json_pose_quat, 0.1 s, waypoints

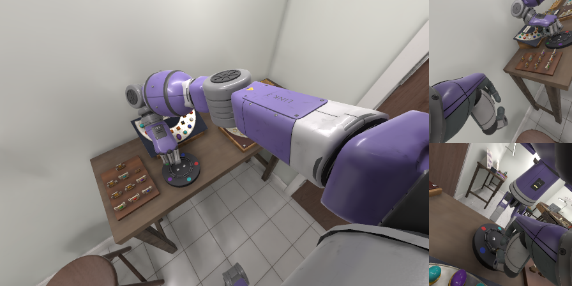R 478 -99 32, -12 1 -99, -99 7 12, 4, tips 17 33 106, 18 61 108, 7 43 72, -10 40 65. L 419 317 127, 0 0 -100, -90 43 0, 4, tips 18 -33 107, 18 -61 108, 6 -43 74, -10 -40 66. Base. Head -34 52. Camera 149 -42 507, 51 -34 -79, -56 -83 0
{"right": {"position": [0.478, -0.099, 0.032], "rotation": [0.043, 0.679, -0.731, -0.046], "gripper": 0.004, "thumb": [0.017, 0.033, 0.106], "index": [0.018, 0.061, 0.108], "middle": [0.007, 0.043, 0.072], "ring": [-0.010, 0.040, 0.065]}, "left": {"position": [0.419, 0.317, 0.127], "rotation": [0.001, 0.532, -0.847, -0.002], "gripper": 0.004, "thumb": [0.018, -0.033, 0.107], "index": [0.018, -0.061, 0.108], "middle": [0.006, -0.043, 0.074], "ring": [-0.010, -0.040, 0.066]}, "base": [0.000, 0.000, 0.000], "head": [-0.590, 0.903]}

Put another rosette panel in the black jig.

{"right": {"position": [0.477, -0.081, 0.064], "rotation": [0.036, 0.583, -0.810, -0.050], "thumb": [0.018, 0.033, 0.106], "middle": [0.007, 0.043, 0.073]}, "left": {"rotation": [0.001, 0.537, -0.844, -0.001], "gripper": 0.005, "index": [0.018, -0.060, 0.108], "middle": [0.005, -0.043, 0.074], "ring": [-0.009, -0.040, 0.066]}, "head": [-0.583, 0.895]}
